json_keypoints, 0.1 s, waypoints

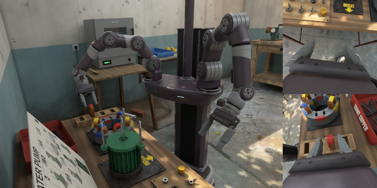R 467 -314 102, 27 71 -65, 94 -35 0, 49. L 379 332 77, 59 -29 -75, -46 -89 -2, 94. Base. Camera 1075 573 532, -72 -61 -35, -63 77 -5
{"right": {"points": [435.5, -400.0, 179.9, 434.9, -302.2, 102.2, 499.9, -326.4, 102.3]}, "left": {"points": [307.8, 367.1, 166.9, 352.7, 281.4, 75.8, 405.1, 382.7, 77.7]}, "base": [0.0, 0.0, 0.000]}

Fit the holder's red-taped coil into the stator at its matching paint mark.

{"right": {"points": [434.3, -399.1, 170.9, 435.1, -301.9, 92.4, 499.7, -326.8, 92.8]}, "left": {"points": [307.8, 367.5, 166.7, 352.7, 281.8, 75.7, 405.1, 383.1, 77.7]}, "base": [0.0, 0.3, 0.000]}
